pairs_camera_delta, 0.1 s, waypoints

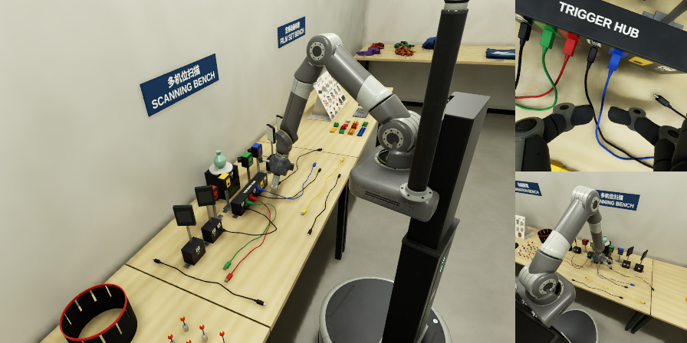R 80 76 1554, -15 81 56, 21 -53 82, 18, tips 0 -22 158, 30 125 157, 0 19 160, -30 122 160. Base. Camera 956, -8 -85 -52

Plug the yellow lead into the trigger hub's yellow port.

position x=+36 y=+8 z=-24 rotation rx=-1.4 ry=-15.1 rz=-12.6 grip=-1 thumb thumb_x=+0 thumb_y=+1 thumb_z=+0 index index_x=+0 index_y=-1 index_z=+0 middle middle_x=+0 middle_y=+0 middle_z=+0 ring ring_x=+0 ring_y=+3 ring_z=-3 | base forward=+0 left=+0 turn_left=+0.0
